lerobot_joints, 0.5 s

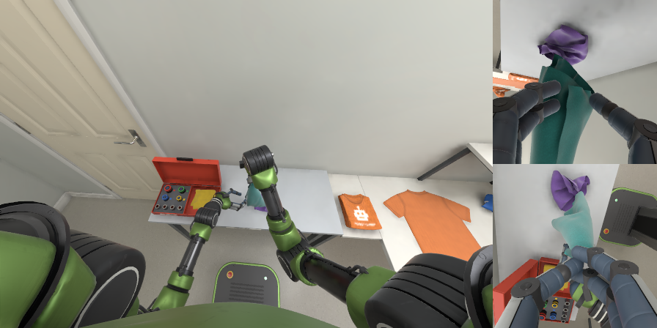R joints -34 14 123 -11 -98 -169, 472 17 341, 0 0 -100, -95 -30 0, 0, tips 0 1 144, 12 5 148, -12 -3 144. L joints -10 -23 112 6 -26 -122, 459 64 162, 42 -69 -59, 86 52 0, 32, tips 0 25 146, 12 -24 147, -12 -24 147. Torso joints 754. Base. Camera 106 7 951, 59 5 -81, 8 -100 0
{"right_j1.pos": -33.9, "right_j2.pos": 13.9, "right_j3.pos": 122.9, "right_j4.pos": -10.8, "right_j5.pos": -98.0, "right_j6.pos": -168.7, "right_grip.pos": 0, "right_thumb_x.pos": 0.0, "right_thumb_y.pos": 1.1, "right_thumb_z.pos": 143.5, "right_index_x.pos": 11.5, "right_index_y.pos": 4.9, "right_index_z.pos": 147.8, "right_middle_x.pos": -11.5, "right_middle_y.pos": -2.5, "right_middle_z.pos": 144.3, "left_j1.pos": -9.9, "left_j2.pos": -23.4, "left_j3.pos": 112.4, "left_j4.pos": 5.9, "left_j5.pos": -25.9, "left_j6.pos": -121.7, "left_grip.pos": 25, "left_thumb_x.pos": 0.0, "left_thumb_y.pos": 24.9, "left_thumb_z.pos": 145.6, "left_index_x.pos": 11.5, "left_index_y.pos": -24.0, "left_index_z.pos": 146.7, "left_middle_x.pos": -11.5, "left_middle_y.pos": -23.8, "left_middle_z.pos": 146.8, "t1.pos": 754.3, "forward.pos": 0.0, "left.pos": 0.0, "turn_left.pos": 0.0}

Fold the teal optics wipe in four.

{"right_j1.pos": -34.0, "right_j2.pos": 13.9, "right_j3.pos": 122.9, "right_j4.pos": -10.9, "right_j5.pos": -98.0, "right_j6.pos": -168.7, "right_grip.pos": 0, "right_thumb_x.pos": 0.0, "right_thumb_y.pos": 26.6, "right_thumb_z.pos": 125.2, "right_index_x.pos": 11.5, "right_index_y.pos": -21.8, "right_index_z.pos": 132.5, "right_middle_x.pos": -11.5, "right_middle_y.pos": -20.1, "right_middle_z.pos": 133.4, "left_j1.pos": -14.6, "left_j2.pos": -21.4, "left_j3.pos": 110.3, "left_j4.pos": -3.8, "left_j5.pos": -25.7, "left_j6.pos": -110.9, "left_grip.pos": 25, "left_thumb_x.pos": 0.0, "left_thumb_y.pos": 24.6, "left_thumb_z.pos": 145.5, "left_index_x.pos": 11.5, "left_index_y.pos": -24.1, "left_index_z.pos": 146.7, "left_middle_x.pos": -11.5, "left_middle_y.pos": -23.9, "left_middle_z.pos": 146.7, "t1.pos": 754.3, "forward.pos": 0.0, "left.pos": 0.2, "turn_left.pos": 0.0}
